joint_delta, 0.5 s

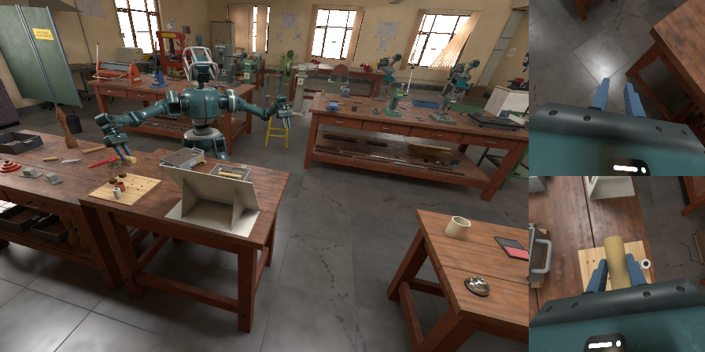R joints 77 52 -42 44 -96 85 -70, 622 -498 195, 50 33 -80, 77 -60 23, 33. L joints -3 64 40 108 -111 95 2, 411 534 196, 57 3 -82, 3 -100 -1, 27. Torso joints 378. Base. Camera 1896 -299 788, -78 36 -52, 38 92 6

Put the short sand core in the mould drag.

R498502501506501500503494 L499499502500500500498500 B505540500
